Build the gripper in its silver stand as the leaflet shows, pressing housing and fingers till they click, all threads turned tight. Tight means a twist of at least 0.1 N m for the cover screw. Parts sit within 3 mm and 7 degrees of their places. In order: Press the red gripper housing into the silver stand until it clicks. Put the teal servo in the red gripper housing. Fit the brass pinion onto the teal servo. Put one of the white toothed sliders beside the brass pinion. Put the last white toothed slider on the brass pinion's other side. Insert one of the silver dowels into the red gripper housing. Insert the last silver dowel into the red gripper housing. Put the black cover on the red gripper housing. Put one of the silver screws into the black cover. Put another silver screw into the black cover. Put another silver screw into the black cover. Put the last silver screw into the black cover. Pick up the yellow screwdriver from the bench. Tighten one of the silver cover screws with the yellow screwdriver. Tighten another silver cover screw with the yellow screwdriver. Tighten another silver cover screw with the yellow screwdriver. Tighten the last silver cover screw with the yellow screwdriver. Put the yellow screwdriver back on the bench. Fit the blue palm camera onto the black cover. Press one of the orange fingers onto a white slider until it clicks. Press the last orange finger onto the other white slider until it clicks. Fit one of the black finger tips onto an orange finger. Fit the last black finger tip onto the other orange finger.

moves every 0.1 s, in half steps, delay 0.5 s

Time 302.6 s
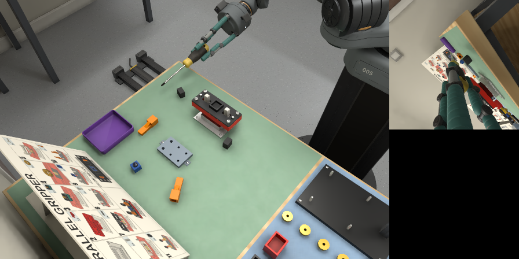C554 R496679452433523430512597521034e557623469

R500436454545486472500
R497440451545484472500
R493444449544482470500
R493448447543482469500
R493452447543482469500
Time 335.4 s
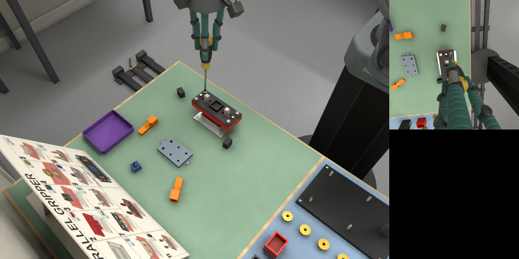C554 R501640410499600501519499598034e554551388

R498506501498622501500
R498506501498622501500
R499506503498624501500
R501506502497624499500e501518502
R501506502497616499500
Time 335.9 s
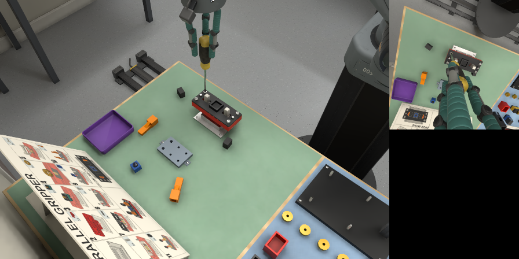C554 R500640410500600501597499525034e552553389

R502506499500572500500
R501506497500528500500
R499506498
hold
hold
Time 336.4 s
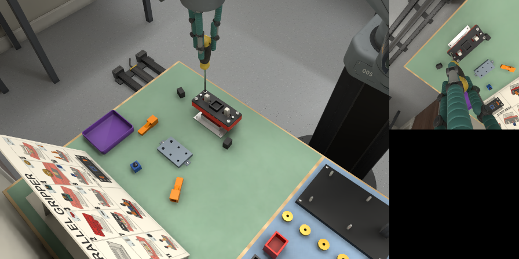C554 R499640411501600501565500424034e552557389

hold
hold
hold
R499500498498496501500
R499496498498482501500
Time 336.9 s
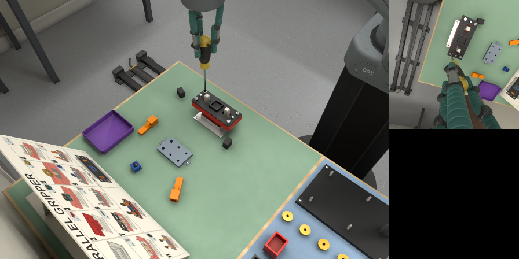C554 R499640411501600501538500407034e552557389

R498496496500446500500
R499496494500408500500
R500498496498388501500
R500500496498384501500
R500500496498384501500
R502500495500384500500
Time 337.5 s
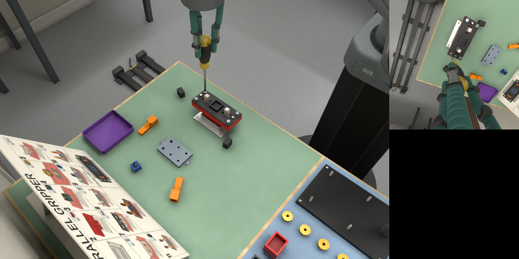C554 R499640411501600501548500412034e553557389

R503502497498384501500
R504506498497400499500
R502508499497478499500
R497508499497560499500e500518500
R497508499497602499500e498522501
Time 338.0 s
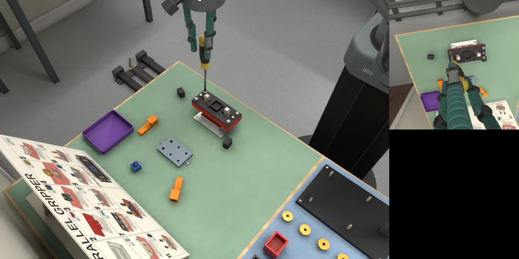C554 R499639410500600501600500496034e553554388

R497506499497612499500e497510503
R498506501498612501500
R499506503497612499500
R499506503497612499500
R501506502498612501500
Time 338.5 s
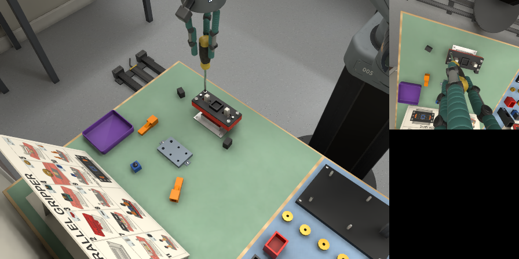C554 R500640410500600501598499517034e553554388

R503506501498612501500
R503506501498604501500e501516502
R500506500497568499500
hold
hold
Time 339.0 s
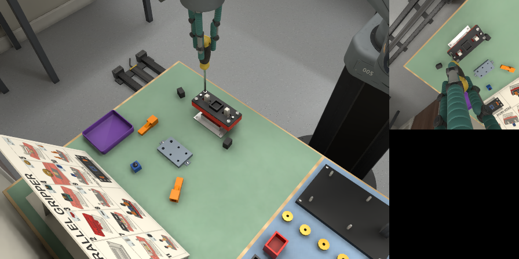C554 R499640411501600501566500425034e552556389

hold
hold
hold
hold
R500500500499496498500
